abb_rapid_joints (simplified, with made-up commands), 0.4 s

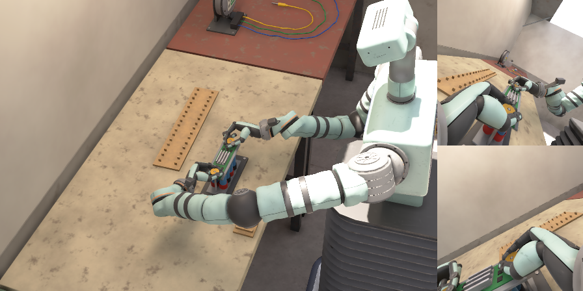R joints 19 8 -32 114 -5 -54 124, 517 11 97, 52 81 -27, 84 -54 2, 3, tips 13 25 103, 16 36 100, 5 45 58. L joints 78 45 -97 52 -27 100 111, 498 124 95, -81 -52 -26, -54 84 0, 0, tips 16 -29 103, 15 -41 102, 6 -37 46. Torso joints 247. Base. Camera 71 1237 1422, 25 -65 -71, -95 -31 -5
T_ROB_R: MoveAbsJ [19.2,8.0,-32.4,114.1,-4.9,-54.3,123.9], v10, fine, tool0;
T_ROB_R: g_MoveTo 2.8;
T_ROB_R: Set_thumb [13.3,25.1,103.1];
T_ROB_R: Set_index [15.6,36.3,100.2];
T_ROB_R: Set_middle [4.8,44.7,57.9];
T_ROB_L: MoveAbsJ [78.5,44.6,-96.9,51.7,-27.3,99.9,111.2], v10, fine, tool0;
T_ROB_L: g_MoveTo 0.0;
T_ROB_L: Set_thumb [15.9,-29.1,102.9];
T_ROB_L: Set_index [14.9,-41.5,101.9];
T_ROB_L: Set_middle [5.5,-36.7,46.1];
Set_torso [246.5];
Set_base [0.0,0.0,0.0];

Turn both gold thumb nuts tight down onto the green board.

T_ROB_R: MoveAbsJ [19.1,8.2,-33.5,114.3,-6.6,-54.4,126.4], v20, fine, tool0;
T_ROB_R: g_MoveTo 0.0;
T_ROB_R: Set_thumb [14.8,35.6,99.6];
T_ROB_R: Set_index [16.6,30.4,96.7];
T_ROB_R: Set_middle [4.9,44.2,58.4];
T_ROB_L: MoveAbsJ [78.8,44.8,-97.0,52.7,-27.4,99.9,111.4], v10, fine, tool0;
T_ROB_L: Set_thumb [16.5,-38.5,99.4];
T_ROB_L: Set_index [16.4,-33.9,98.4];
T_ROB_L: Set_middle [5.5,-36.7,48.1];
Set_base [0.2,0.0,0.0];
